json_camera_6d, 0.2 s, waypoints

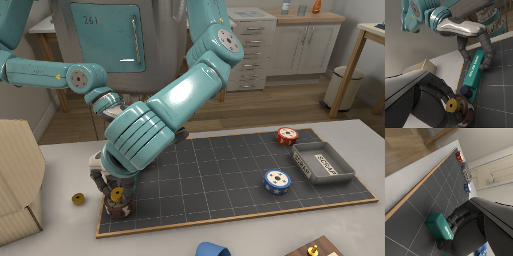R -140 80 615, -3 99 16, 100 4 -5, 21, tips 14 28 124, 21 63 125, 3 64 124. L -147 128 497, -1 82 57, 83 33 -45, 25, tips 15 -26 124, 24 -66 126, 6 -67 126. Base. Camera 451, 1 -82 -58
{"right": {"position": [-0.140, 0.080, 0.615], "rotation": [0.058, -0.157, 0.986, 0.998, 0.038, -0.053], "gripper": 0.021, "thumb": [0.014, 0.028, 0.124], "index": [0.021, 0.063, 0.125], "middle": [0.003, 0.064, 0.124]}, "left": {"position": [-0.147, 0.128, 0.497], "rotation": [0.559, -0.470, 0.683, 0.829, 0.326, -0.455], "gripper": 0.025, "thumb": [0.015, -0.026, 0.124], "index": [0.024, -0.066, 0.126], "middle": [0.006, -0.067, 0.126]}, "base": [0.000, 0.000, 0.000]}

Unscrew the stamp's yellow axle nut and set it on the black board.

{"right": {"position": [-0.142, 0.091, 0.623], "rotation": [0.052, -0.167, 0.985, 0.998, 0.039, -0.046], "gripper": 0.007, "thumb": [0.021, 0.071, 0.101], "index": [0.020, 0.035, 0.111], "middle": [0.004, 0.051, 0.118]}, "left": {"position": [-0.147, 0.128, 0.495], "rotation": [0.713, -0.395, 0.579, 0.701, 0.414, -0.581], "gripper": 0.005, "thumb": [0.017, -0.045, 0.119], "index": [0.023, -0.055, 0.123], "middle": [0.006, -0.056, 0.122]}, "base": [0.000, 0.000, 0.000]}
